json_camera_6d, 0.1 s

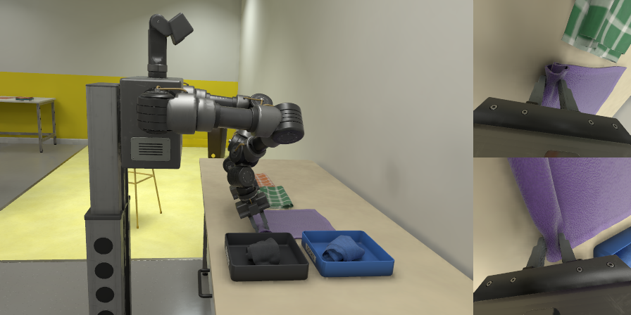R 90 253 1367, 36 90 25, 93 -38 1, 26. L 66 208 1561, 37 90 25, 93 -38 1, 27. Base. Camera 1385, 5 -97 -22
{"right": {"position": [0.090, 0.253, 1.367], "rotation": [-0.105, -0.225, 0.969, 0.926, -0.376, 0.013], "gripper": 0.026}, "left": {"position": [0.066, 0.208, 1.561], "rotation": [-0.103, -0.223, 0.969, 0.925, -0.380, 0.011], "gripper": 0.027}, "base": [0.000, 0.000, 0.000]}

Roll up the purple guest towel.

{"right": {"position": [0.093, 0.256, 1.367], "rotation": [-0.105, -0.226, 0.969, 0.927, -0.375, 0.013], "gripper": 0.016}, "left": {"position": [0.069, 0.211, 1.561], "rotation": [-0.104, -0.222, 0.970, 0.925, -0.379, 0.012], "gripper": 0.017}, "base": [0.000, 0.000, 0.000]}
